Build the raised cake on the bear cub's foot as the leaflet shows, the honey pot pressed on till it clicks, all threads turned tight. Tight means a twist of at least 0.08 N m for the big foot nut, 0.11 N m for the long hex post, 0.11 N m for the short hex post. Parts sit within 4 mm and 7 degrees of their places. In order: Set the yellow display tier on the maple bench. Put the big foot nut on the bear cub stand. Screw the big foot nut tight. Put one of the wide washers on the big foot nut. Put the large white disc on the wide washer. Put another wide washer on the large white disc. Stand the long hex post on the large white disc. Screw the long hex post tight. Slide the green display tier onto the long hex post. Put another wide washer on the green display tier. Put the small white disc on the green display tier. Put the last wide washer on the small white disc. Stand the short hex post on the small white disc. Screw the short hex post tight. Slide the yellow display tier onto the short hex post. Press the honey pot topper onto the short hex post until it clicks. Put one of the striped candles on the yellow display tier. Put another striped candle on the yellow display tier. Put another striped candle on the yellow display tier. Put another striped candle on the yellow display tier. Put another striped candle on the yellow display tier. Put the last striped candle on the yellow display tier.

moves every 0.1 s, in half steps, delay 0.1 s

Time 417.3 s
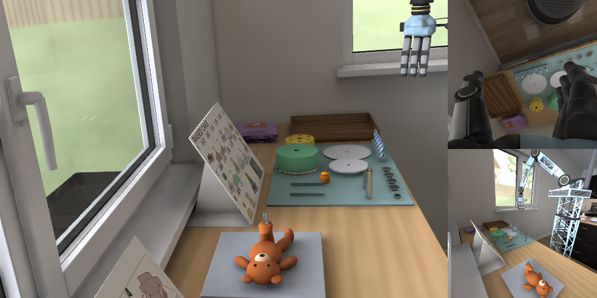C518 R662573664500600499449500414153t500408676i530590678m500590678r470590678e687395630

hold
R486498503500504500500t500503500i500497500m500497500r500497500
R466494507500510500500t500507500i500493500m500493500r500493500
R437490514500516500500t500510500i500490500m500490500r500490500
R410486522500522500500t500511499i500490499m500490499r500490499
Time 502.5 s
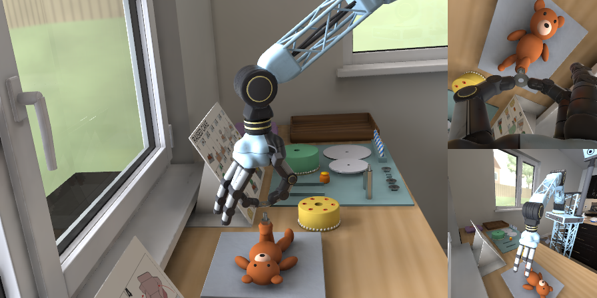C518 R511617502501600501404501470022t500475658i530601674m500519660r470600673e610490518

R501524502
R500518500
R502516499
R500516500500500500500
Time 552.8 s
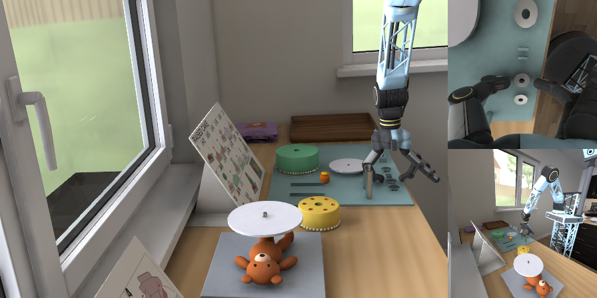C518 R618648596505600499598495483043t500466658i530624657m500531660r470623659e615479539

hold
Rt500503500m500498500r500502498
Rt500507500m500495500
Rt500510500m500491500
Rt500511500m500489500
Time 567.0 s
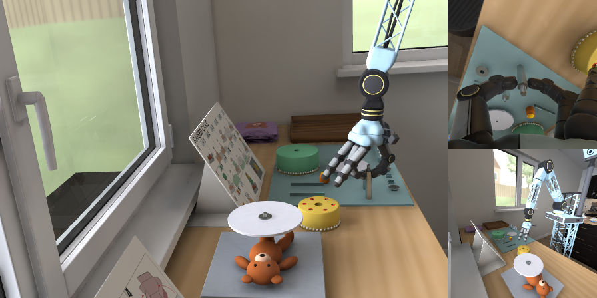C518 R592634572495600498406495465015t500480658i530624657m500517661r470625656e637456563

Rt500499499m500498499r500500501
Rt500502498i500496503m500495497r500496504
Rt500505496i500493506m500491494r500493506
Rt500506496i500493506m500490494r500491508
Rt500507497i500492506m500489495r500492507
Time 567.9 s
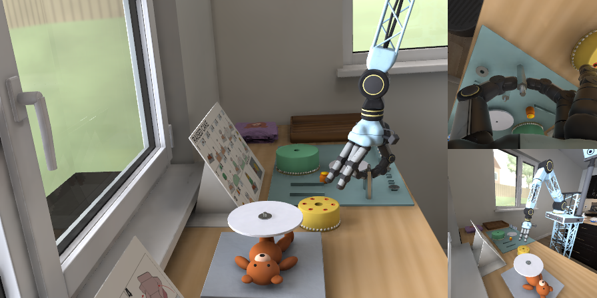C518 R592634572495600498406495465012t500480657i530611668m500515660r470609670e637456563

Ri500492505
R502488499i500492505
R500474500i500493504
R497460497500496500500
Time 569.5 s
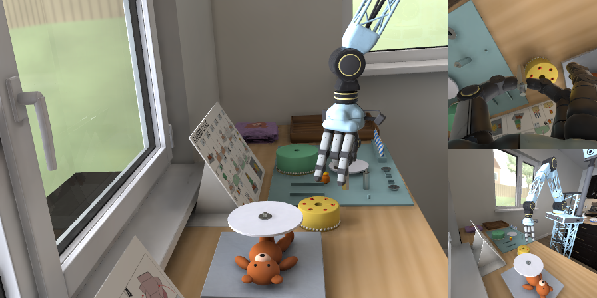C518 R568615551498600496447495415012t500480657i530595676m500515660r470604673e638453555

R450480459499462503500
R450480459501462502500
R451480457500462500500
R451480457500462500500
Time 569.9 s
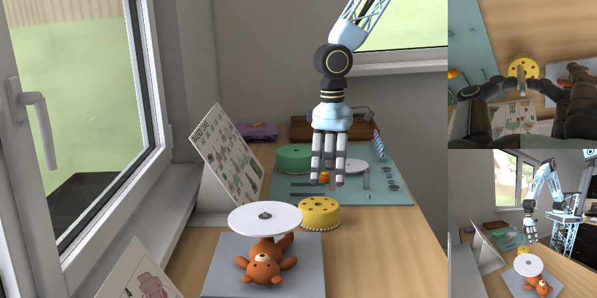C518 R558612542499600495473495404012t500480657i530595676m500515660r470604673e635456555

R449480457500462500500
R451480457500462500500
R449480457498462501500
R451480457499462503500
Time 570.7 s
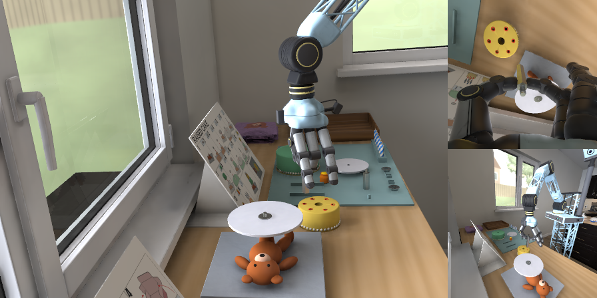C518 R537604523501600495528495404012t500480657i530595676m500515660r470604673e625466554

R449484457500460500500
R449484457499462503500
R451484457499462503500
R452484459500462500500
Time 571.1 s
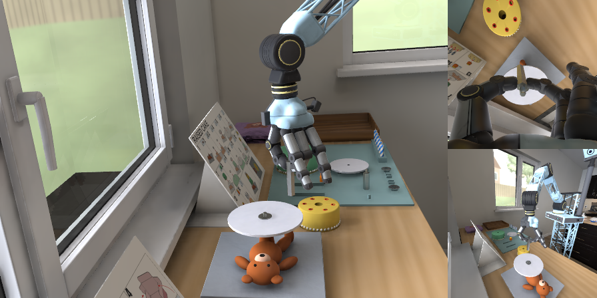C518 R527601515503600496553495416012t500480657i530595676m500515660r470604673e618474552

R451486457500462500500
R448488456501462502500
R453492460501464502500
R464508469501472502500
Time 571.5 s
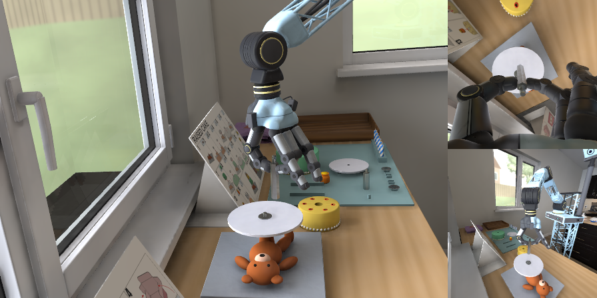C518 R516598506504600497575495434012t500480657i530595676m500515660r470604673e612484547

R477526479501482502500
R490522491
R497508497498498501500
hold
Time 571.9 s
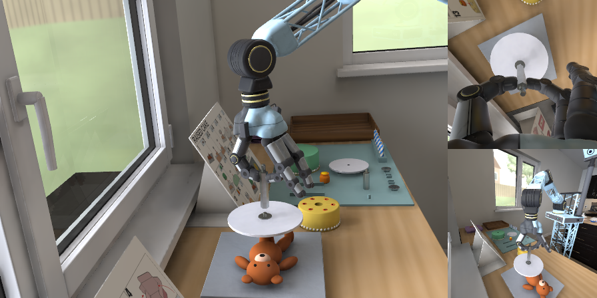C518 R512602502504600497582495443012t500480657i530595676m500515660r470604673e608489545

hold
hold
hold
hold
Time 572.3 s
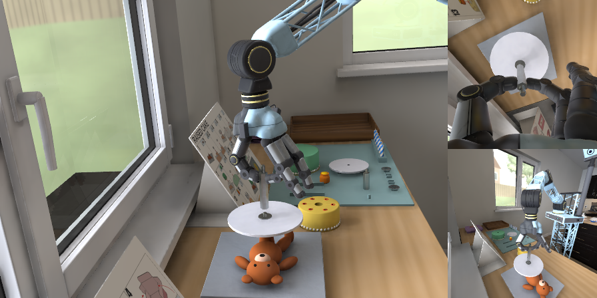C518 R512602502504600497582495443012t500480657i530595676m500515660r470604673e609489545

hold
hold
R500506500499500498500
R497512499
R497516499499500498500
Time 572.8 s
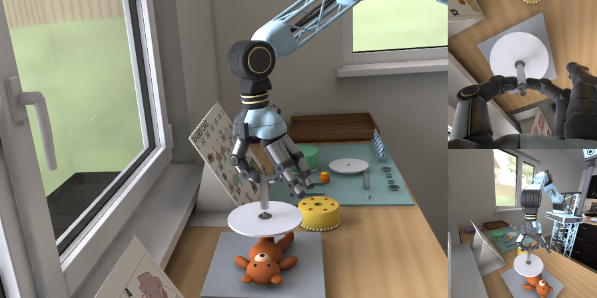C518 R512603502505600496582494443012t500480657i530595676m500515660r470604673e608490545

R500512500
R503508501
R500506500
R500504500
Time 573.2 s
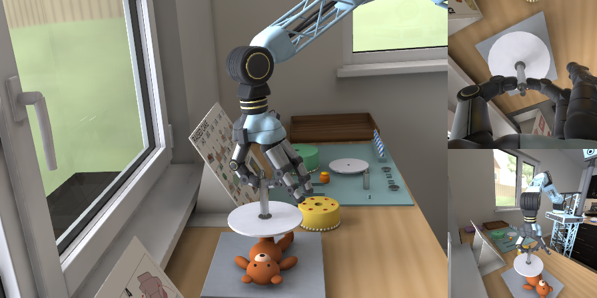C518 R512605501505600496582493443012t500480657i530595676m500515660r470604673e607492545

hold
hold
R501500502500504500500
R501500502500514500500
R500500500500530500500
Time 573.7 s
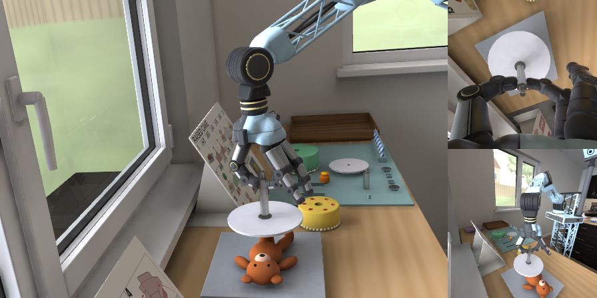C518 R512605501505600496580493441012t500480657i530595676m500515660r470604673e607492545

R500500500500546500500
R500500500498568501500
R500500500498584501500
R500500500499592498500
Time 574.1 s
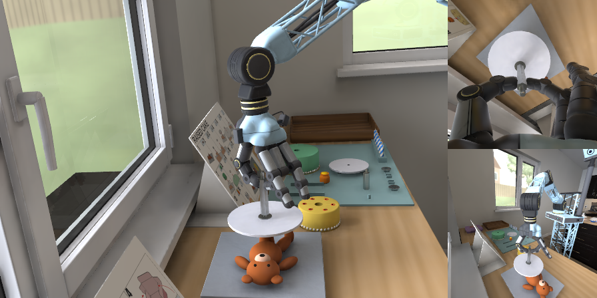C518 R512605501503600494552493415012t500480657i530595676m500515660r470604673e609488543

R500500500499594498500e512476465
R500500500500594500500
R500498500500592500500
R500500500498592501500
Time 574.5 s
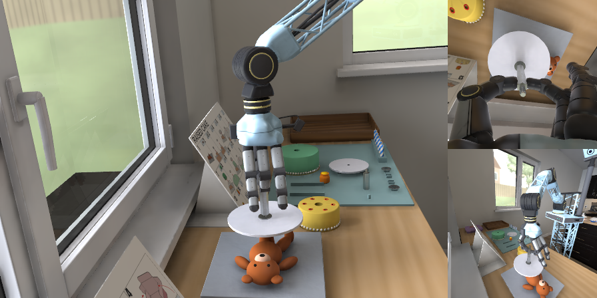C518 R511605502499600493487493401012t500480657i530595676m500515660r470604673e611484535

R500500500498592501500
R500498500500594500500
R500500500500594500500
R500498500500592500500
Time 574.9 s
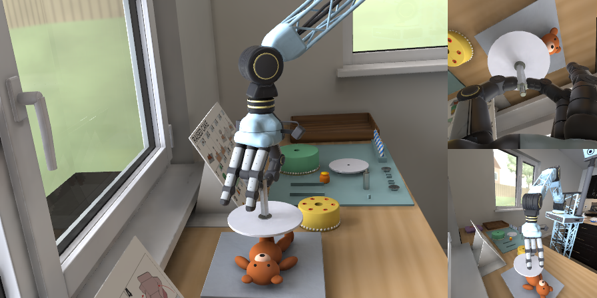C518 R511605502495600495428493431012t500480657i530595676m500515660r470604673e614480527

R500498500500592500500
R499500498500592500500
R499498498500594500500
R500498500500594500500
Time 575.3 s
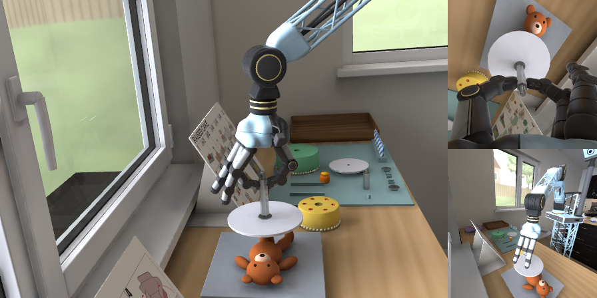C518 R511605502493600499401493491012t500480657i530595676m500515660r470604673e616480517

R500500500500592500500
R501500497500592500500
R501500497500592500500
R499500498500592500500
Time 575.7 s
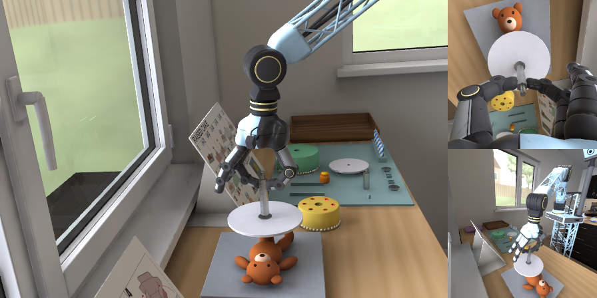C518 R511605502494600504417493556012t500480657i530595676m500515660r470604673e617482508

R500500500499592498500e501526452
R501500497499594498500
R501500497500594500500
R501500497502592499500
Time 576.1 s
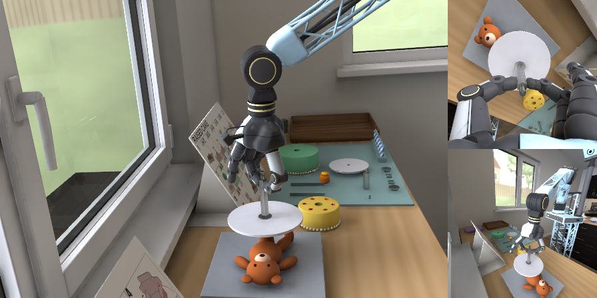C518 R511605503498600506470493595012t500480657i530595676m500515660r470604673e617487499

R502500499500592500500
R499500498499592498500
R502500499499594498500
R502500499499594498500
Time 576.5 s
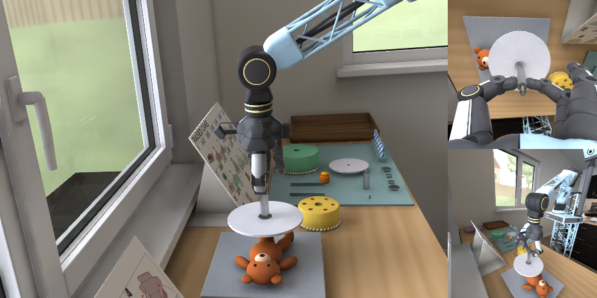C518 R512605503503600506536493593012t500480658i530595676m500515660r470604673e617492494

R501500497500592500500
R501500497500586500500
R502500499500568500500
R502500499500546500500
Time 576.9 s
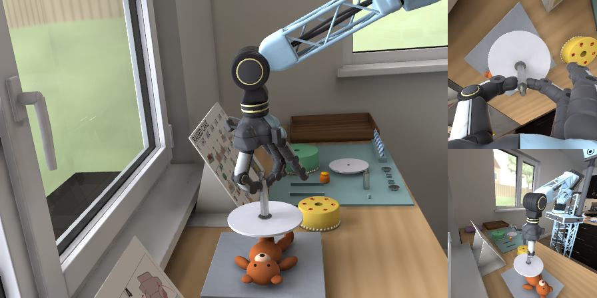C518 R512605502506600504585493553012t500480658i530595676m500515660r470604673e616495491

R502500499500522500500
hold
R500500500500500500500
hold
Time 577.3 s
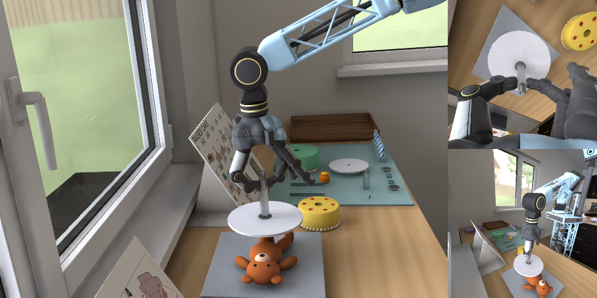C518 R512605502506600503592493539012t500480658i530595676m500515660r470604673e616496491

Rt500504498m500493496r500503498
R502500499500496500500t500501499m500498499r500501500
R500500500500494500500t500499500m500501500
R500500500500492500500
R501500502500486500500t500499500
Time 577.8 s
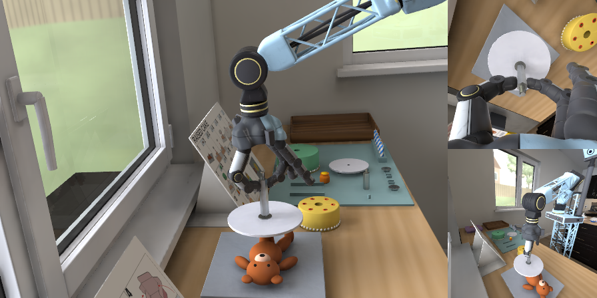C518 R512605502506600503591493542014t500479658i530595676m500517660r470604673e616496491

R501500502500470500500t500499500m500501500r500498501
R501500502500450500500t500496500i500504498m500504500r500503499
R501500502500428500500t500493501i500515492m500508500r500510493e503488507
R501498502500414500500t500492501i500520489r500513491
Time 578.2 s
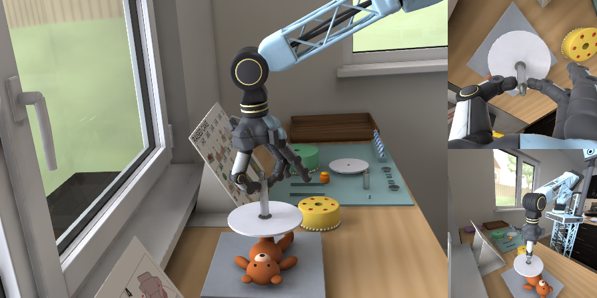C518 R512606502505600504576493564019t500477658i530596676m500519660r470605672e616494493

R499498503501406502500t500496500i500519488m500503500r500512491
R499498503501406502500t500500499i500515489r500510493
R500498500500406500500t500502500i500511491r500505496
R499500498500406500500r500506495
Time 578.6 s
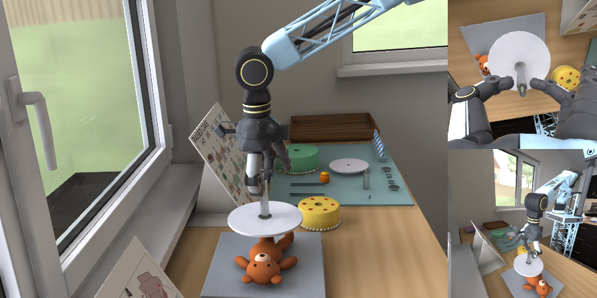C518 R511605503501600507519493598028t500473657i530619662m500524660r470617663e617489497

R498500501500406500500r500507494
R501498502500406500500i500502498
R501498502500406500500
R500498500498406501500
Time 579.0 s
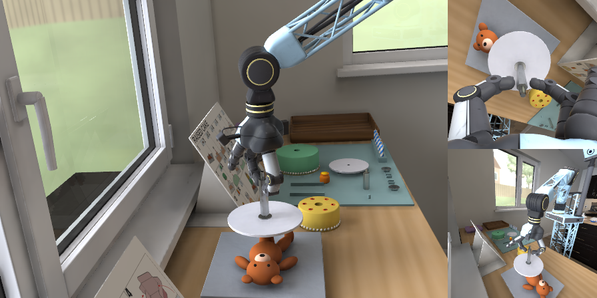C518 R511606502497600506453493588027t500474658i530624657m500524660r470624658e617485504

R500500500500406500500
R498498501500406500500
R499498498500406500500e498488539
R500500500498406501500
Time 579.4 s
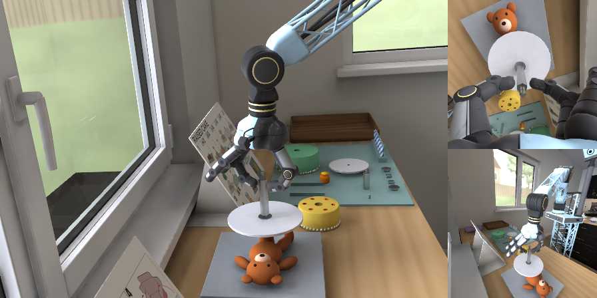C518 R511605502495600503408494538027t500474658i530625657m500524660r470624657e616482512

R502500499500406500500
R500500500500406500500
R499498498500406500500
R500498500500406500500
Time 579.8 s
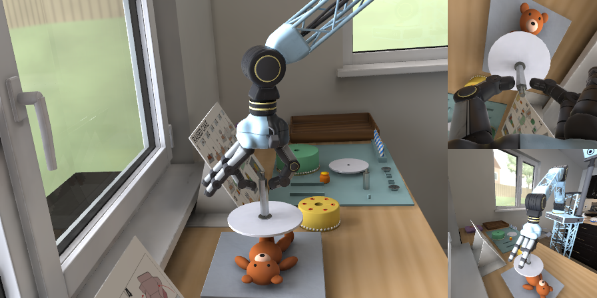C518 R511606502494600499405494470027t500474658i530625657m500524660r470624657e615481522

R500500500500406500500
R502500499500406500500
R502500499499406498500
R503500501499406498500
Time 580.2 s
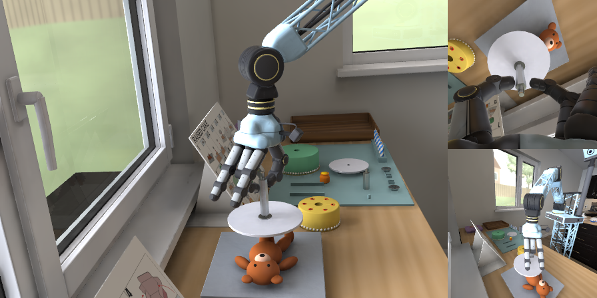C518 R511605501496600496445494417027t500474658i530625657m500524660r470624657e612483531

R501500502500406500500
R501500502501406502500
R503500501500406500500
R503502501502406499500
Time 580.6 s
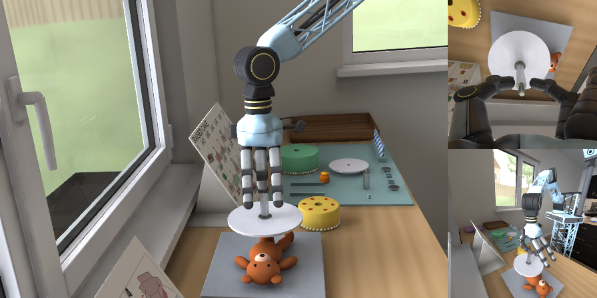C518 R511606501500600495511495401027t500474658i530625657m500524660r470624657e610486539

R501500502500406500500
R504500499500406500500e491516516
R503500501500420500500
R502500499500440500500
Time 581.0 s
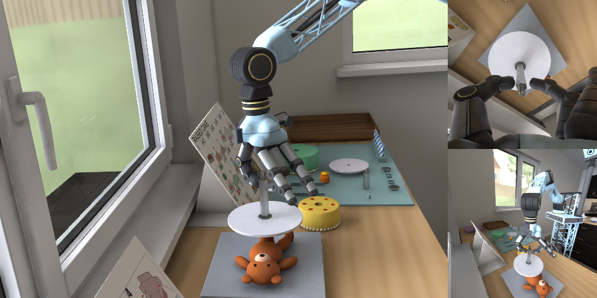C518 R512606502504600496571494429027t500474658i530625657m500524660r470624657e608490543

R501500502500464500500
hold
R500500500500498500500
hold
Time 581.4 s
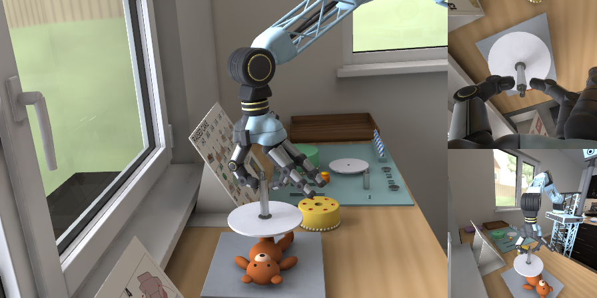C518 R512606502505600497585494447027t500474658i530625657m500524660r470624657e607491544

hold
R500498500t500504500m500496500
R499500498500504500500t500505500m500495500
R499500498500506500500m500495500
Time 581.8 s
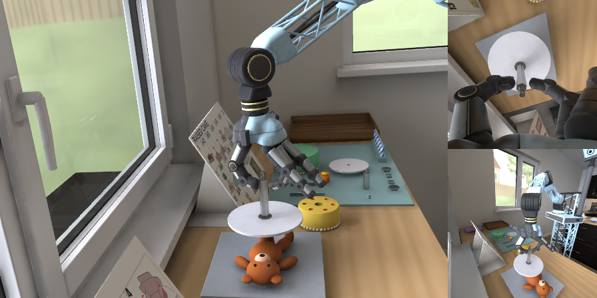C518 R512606501505600497584494446022t500476658i530625657m500521660r470624657e607491544

R500500500500506500500t500504500m500495500
R500498500500506500500t500498500m500495500
R502500499500506500500m500495500
R502500499500506500500m500495500
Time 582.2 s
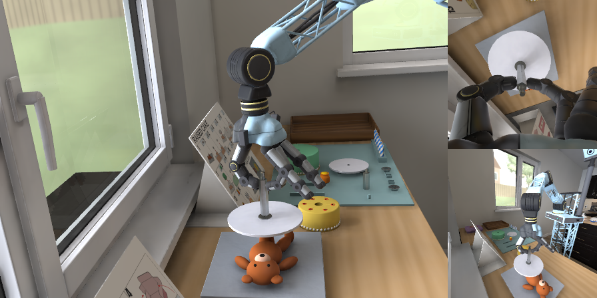C518 R512606501505600497581494442016t500477658i530625657m500516660r470624657e607491544

R501500502501506502500t500503499i500499501m500498499
R499500503500518500500t500506497i500495504m500494496r500497502
R498500501500536500500t500509496i500493506m500491494r500493506
R497500499500560500500i500492506m500490494r500492506
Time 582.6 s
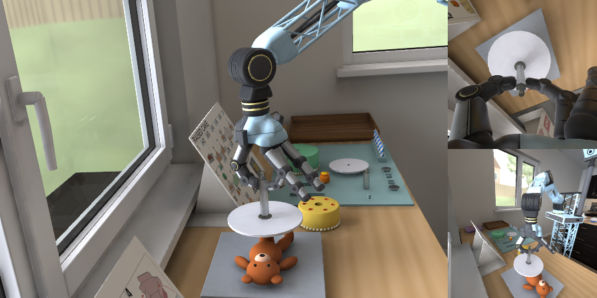C518 R512606501504600496572495431013t500479657i530621660m500514660r470621660e608490543

R499498498500578500500t500507497i500492506m500489494r500492506
R499496498500590500500i500492506r500492506
R500498500500592500500i500492505r500492505
R499498498498594501500i500492505r500492505
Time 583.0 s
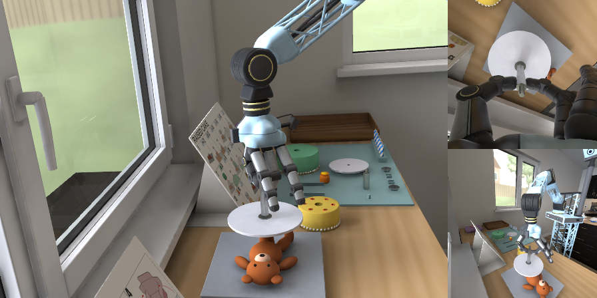C518 R511606501501600495520495402012t500479657i530611667m500514659r470612667e610487538

R500498500498594501500i500492505m500489495r500492505
R500498500500592500500i500492505r500492505
R500498500500592500500i500492504r500492505
R500498500500594500500i500492504r500492504
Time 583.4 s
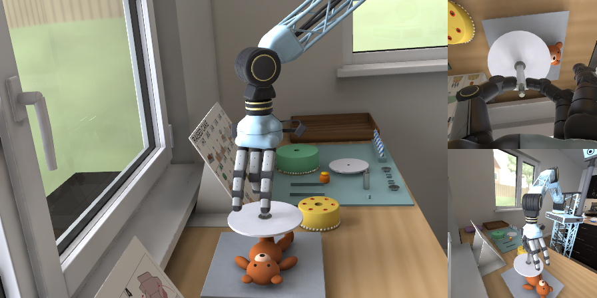C518 R511606501498600496454495411012t500479657i530602673m500514660r470602673e612483531

R500498500500594500500i500493504
R500498500500592500500
R500498500500592500500r500497501
R500498500500592500500
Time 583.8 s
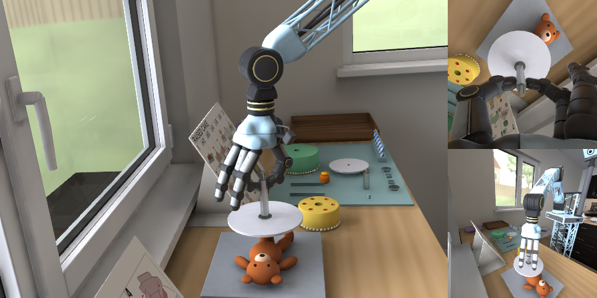C518 R511606502495600498409495460012t500479658i530595676m500514660r470596676e614481523

R500498500500594500500
R500498500500594500500
R502498499500594500500
R501498497500592500500
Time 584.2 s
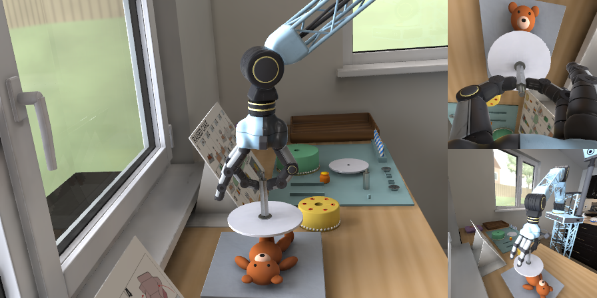C518 R511606502495600501404495526012t500479658i530595676m500514660r470595676e616482514

R501498497500592500500
R501498497500592500500e505516451
R501498497500594500500
R501498497500594500500
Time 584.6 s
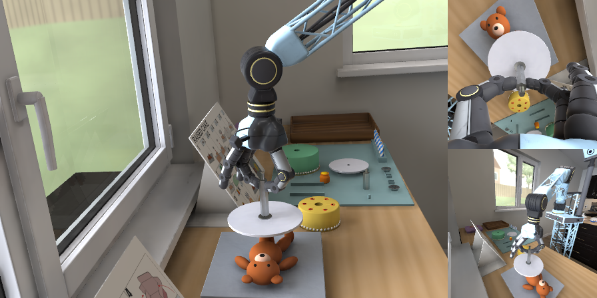C518 R511606503497600504441495581012t500479658i530595676m500514660r470594676e617484505

R499500498499592498500
R501498497499592498500
R499498498500594500500
R501500497500594500500
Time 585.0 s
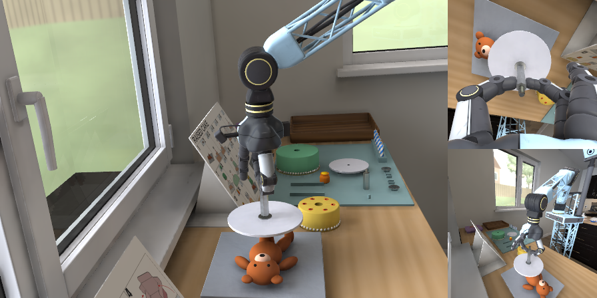C518 R512606503500600505505495600012t500479658i530595676m500514660r470594676e617488498

R501500497500592500500
R501500497499592498500
R501498497499592498500
R499500498499592498500e498524477
